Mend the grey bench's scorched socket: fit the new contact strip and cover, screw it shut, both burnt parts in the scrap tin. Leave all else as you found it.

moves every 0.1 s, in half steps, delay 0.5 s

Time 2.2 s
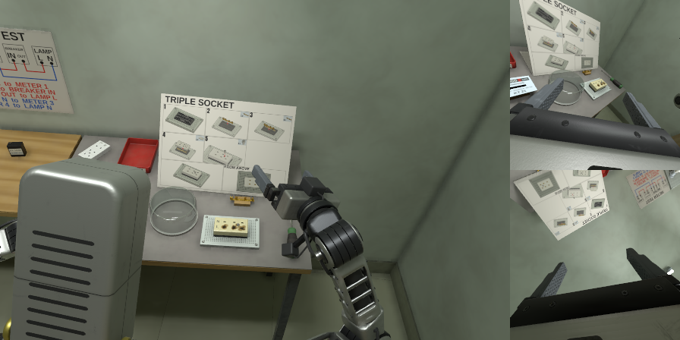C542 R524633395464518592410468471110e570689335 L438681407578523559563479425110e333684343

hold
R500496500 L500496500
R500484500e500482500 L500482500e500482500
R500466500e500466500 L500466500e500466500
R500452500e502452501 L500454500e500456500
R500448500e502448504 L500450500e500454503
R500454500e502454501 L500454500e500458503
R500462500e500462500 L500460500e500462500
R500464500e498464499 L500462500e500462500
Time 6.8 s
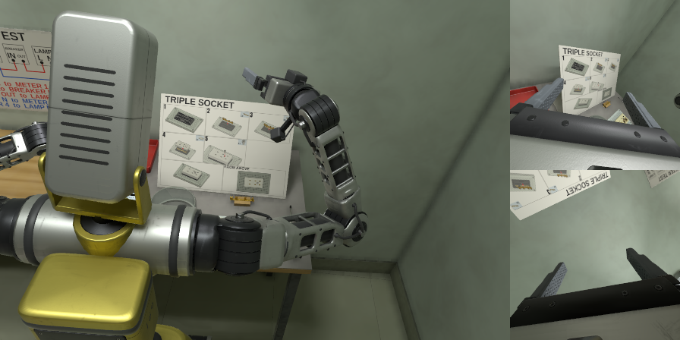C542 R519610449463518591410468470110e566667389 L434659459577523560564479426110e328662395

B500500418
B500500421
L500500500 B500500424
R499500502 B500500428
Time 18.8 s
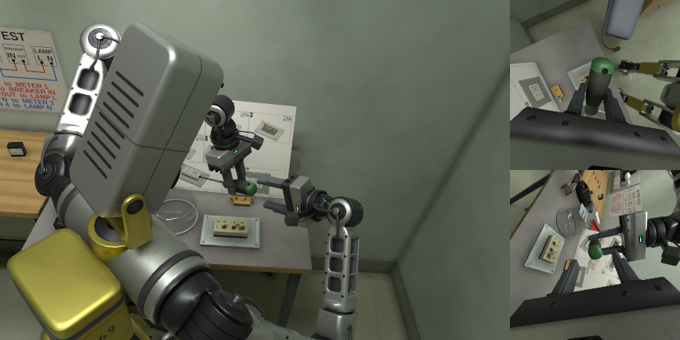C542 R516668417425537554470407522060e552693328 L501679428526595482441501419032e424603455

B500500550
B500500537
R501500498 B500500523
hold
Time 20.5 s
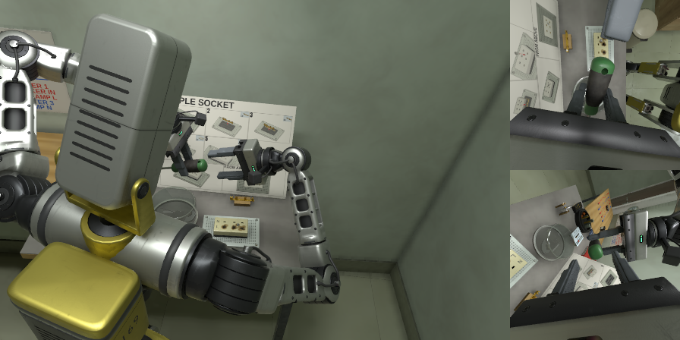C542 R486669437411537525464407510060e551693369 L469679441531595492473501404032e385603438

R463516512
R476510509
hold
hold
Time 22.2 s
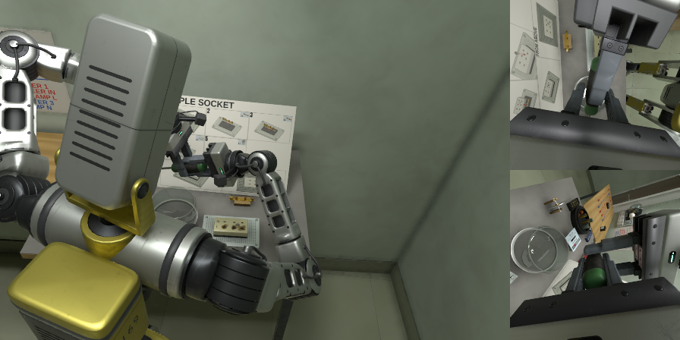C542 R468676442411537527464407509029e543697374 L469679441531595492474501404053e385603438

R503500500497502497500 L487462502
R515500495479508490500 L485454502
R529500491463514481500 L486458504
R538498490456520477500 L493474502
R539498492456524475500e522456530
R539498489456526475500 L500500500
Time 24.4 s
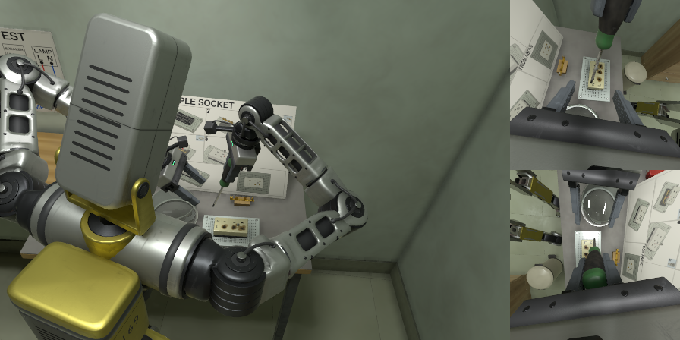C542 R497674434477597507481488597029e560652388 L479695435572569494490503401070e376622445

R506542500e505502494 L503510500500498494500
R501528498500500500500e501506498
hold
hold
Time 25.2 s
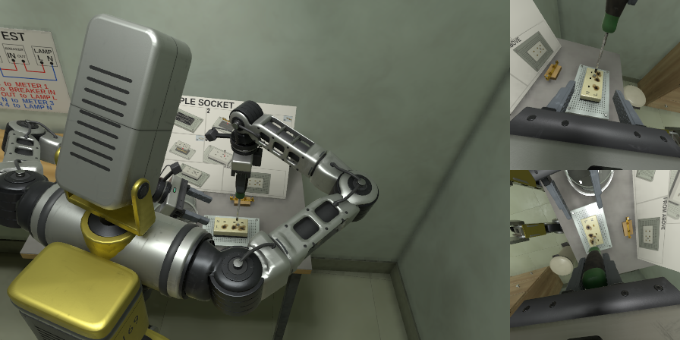C542 R505681431500600500508500600029e561639387 L485708431588547500500500400070e368662442

R503506500501516498500
R504512498501530498500
R504514498501536498500
R501512498500534500500
R500512500500522500500
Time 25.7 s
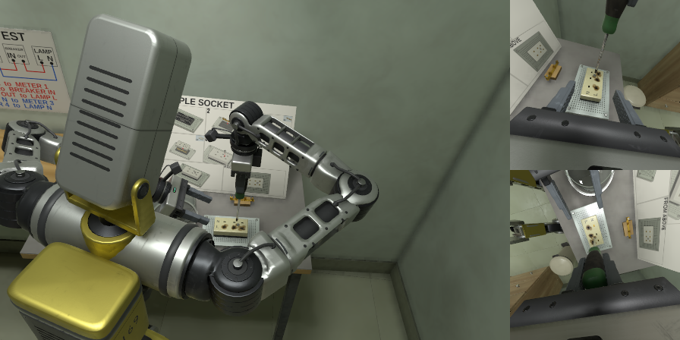C542 R505681431500600500508500600029e561638387 L485708431588547500500500400070e368662442

R500514500500500500500
R499510502500452500500
R500508503502406501500
R500506503502382501500 L502500501
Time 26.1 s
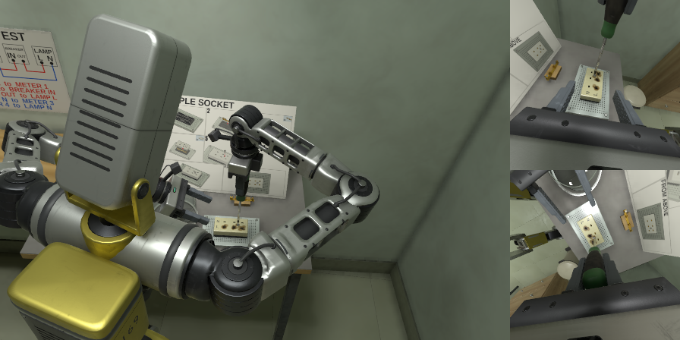C542 R506684431501600501528499596029e561639387 L485708431588547500500500400070e368662442

R499506502502378501500
R497506503500378500500
R497506503500376500500
R499506502499376502500
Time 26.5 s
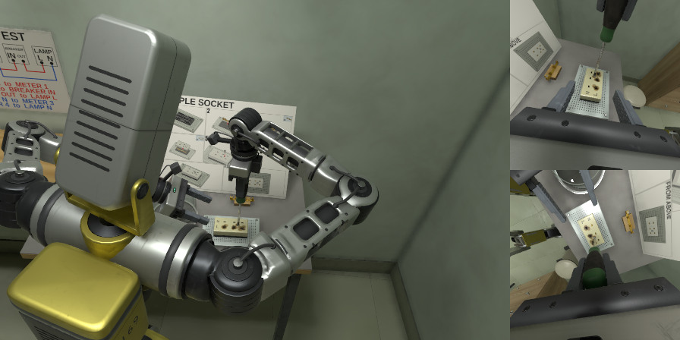C542 R506685431501600500521499598029e561640387 L485707431588547500500500400070e368662442

R500506500499378502500
R498506499499378502500
R498506499500378500500e500504500
R498506499500378500500
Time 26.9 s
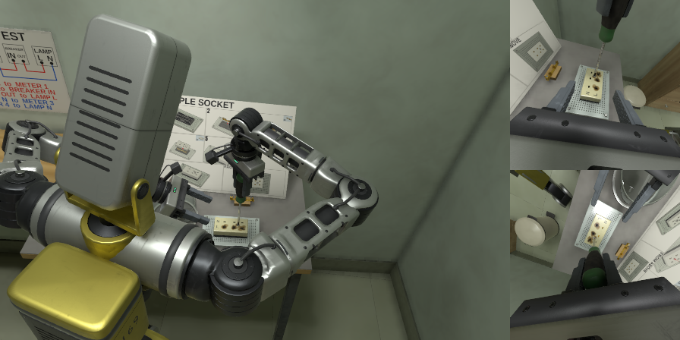C542 R506685431501600501439499579029e562642387 L485707431588547500500500400070e368662442

R498506499500378500500
R500506500500376500500
R500506500498376499500
R500506500498378499500
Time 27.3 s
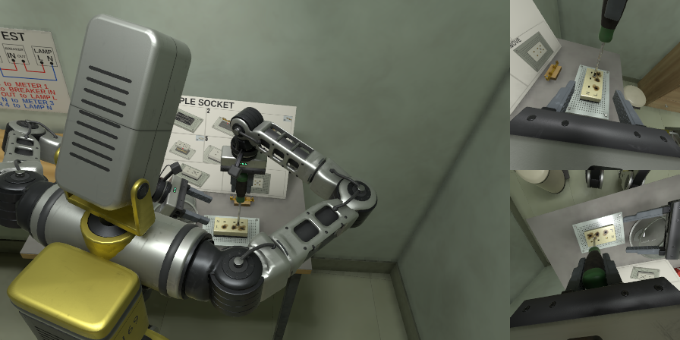C542 R505685432499600501400499491029e561643387 L485707431588547500500500400070e368662442

R501506498500378500500
R501506498500378500500
R501506498500378500500e499500502 L500500500
R501506498501378498500
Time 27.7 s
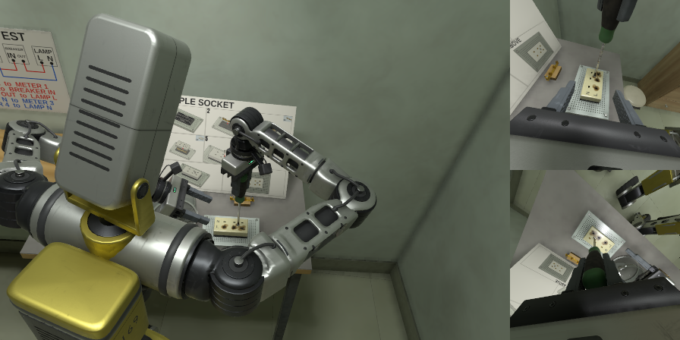C542 R505685431499600500445499417029e561643387 L485707431588547500500500400070e368662442

R503506500501378498500
R503506500500376500500
R502506501500376500500
R502506501501378498500
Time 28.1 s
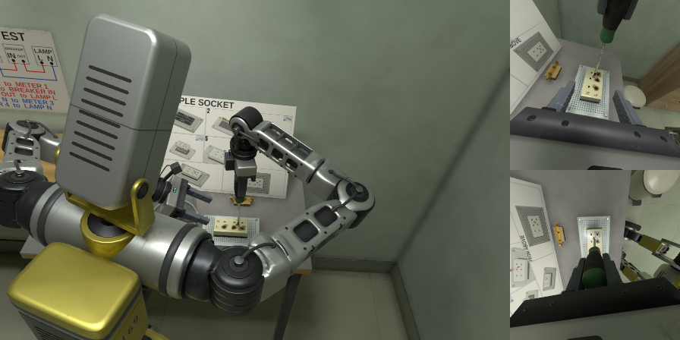C542 R505685431499600499530499404029e561644388 L485707431588547500500500400070e368662442

R502506501503378500500
R503506503502378501500
R503506503502386501500
R500506503500426500500
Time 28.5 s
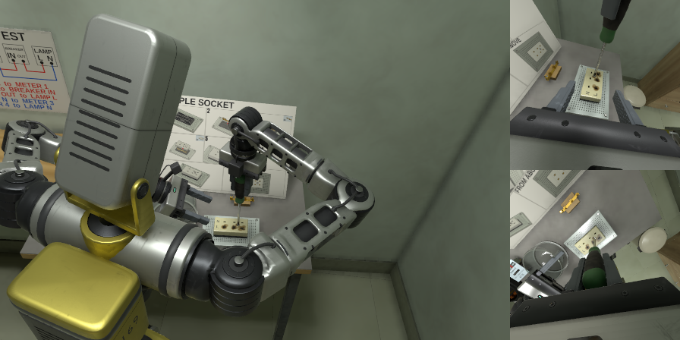C542 R505685431500600498593499463029e561644388 L485707431588547500500500400070e368662442

hold
hold
R500506500502498501500
hold
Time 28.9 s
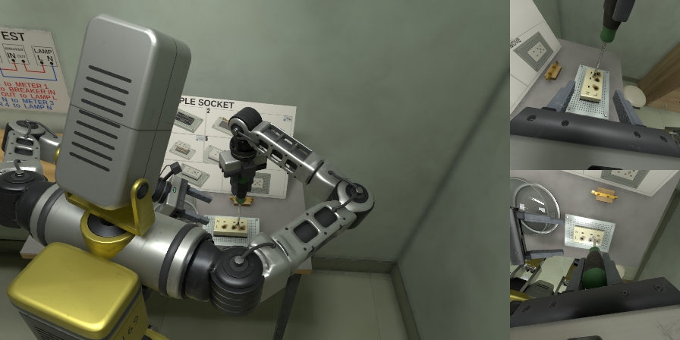C542 R506685431501600499587499548029e561645388 L485707431588547500500500400070e368662442

hold
R499498502e503486500
R499492502502508501500e504474495
R499488502502550501500e504472495
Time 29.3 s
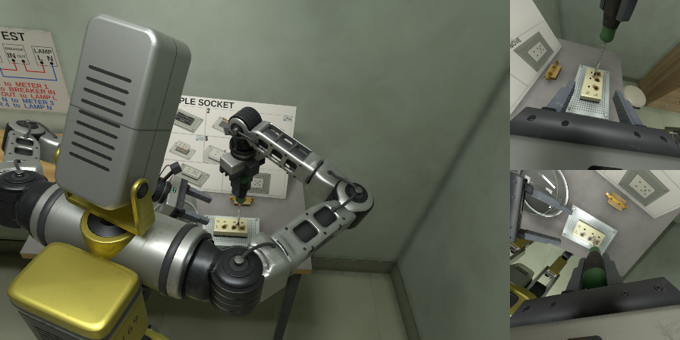C542 R506685431502600499575499566029e560645388 L485707431588547500500500400070e368662442

R500490500500594500500e500478497
R500496500500618500500
R499496502500622500500
R497496500500620500500
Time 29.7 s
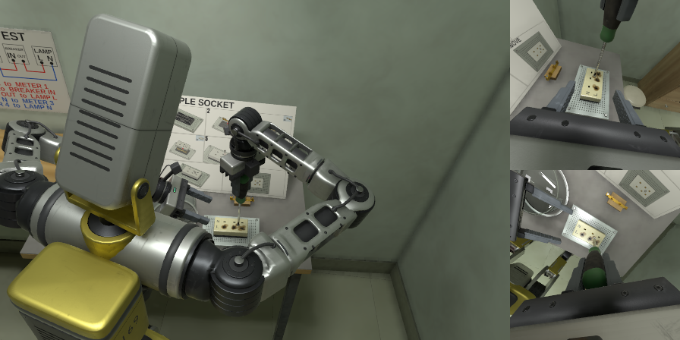C542 R506685431501600499575499566029e561644388 L485707431588547500500500400070e368662442

R498502499500620500500
R499502502500622500500
R499500502500622500500
R499498502500622500500e503488497
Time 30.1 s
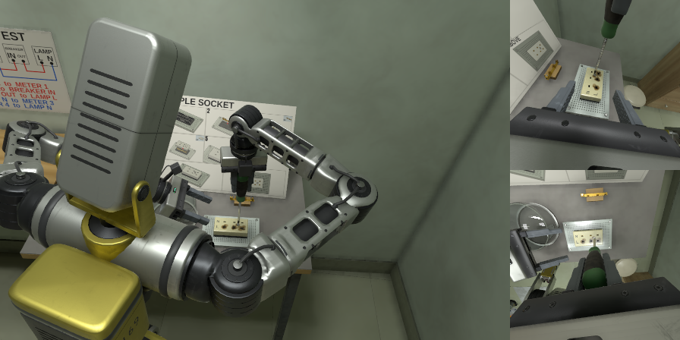C542 R506683431501600499600499504029e561640387 L485708431588547500500500400070e368663442

R500498500500622500500
R500500500500622500500
R500502500500622500500
R500500503500622500500
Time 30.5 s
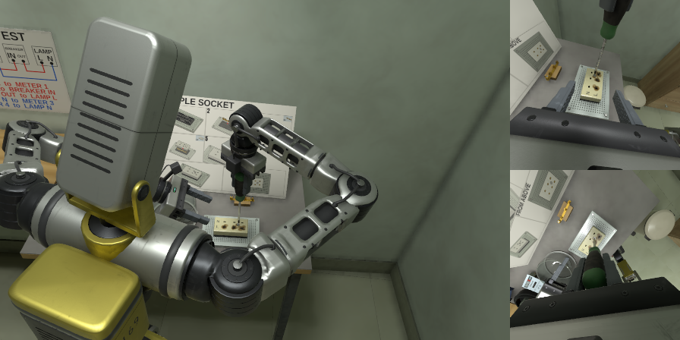C542 R505683431500600499566499425029e561639387 L485707431588547500500500400070e368662442

R502498501500620500500
R502500501500620500500e501484496
R502500501500622500500
R502498501501622498500
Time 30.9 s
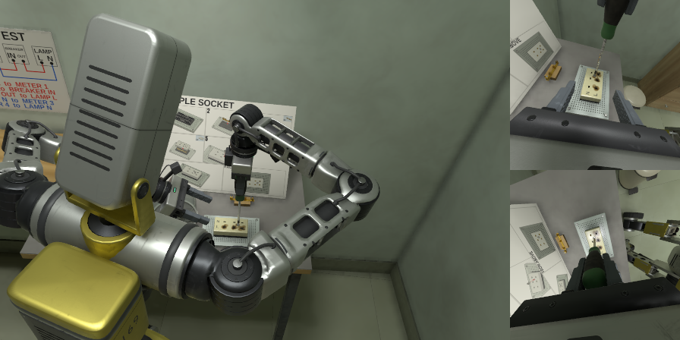C542 R505683431499600499483499402029e561637387 L485707431588547500500500400070e368662442

R501500498500622500500
R501500498500622500500
R501500498500622500500
R500500500500622500500
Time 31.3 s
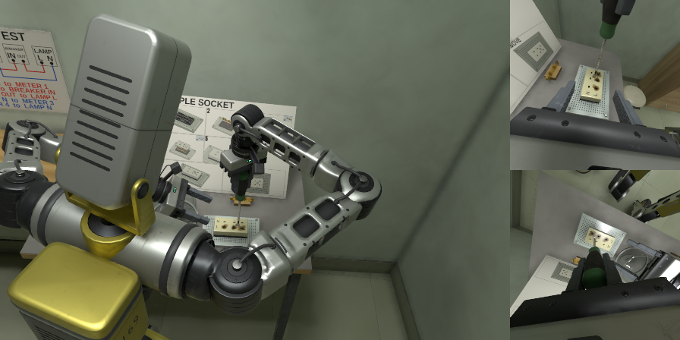C542 R505683432499600500413499451029e562636386 L485707431588547500500500400070e368662442

R500500500500614500500
R500500500500572500500
hold
R500498500500504500500
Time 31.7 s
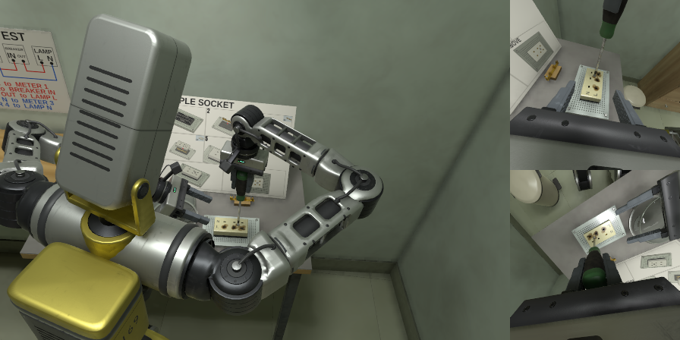C542 R506683431499600501408499538029e562634385 L485707431588547500500500400070e368662442

hold
hold
R501500498
hold
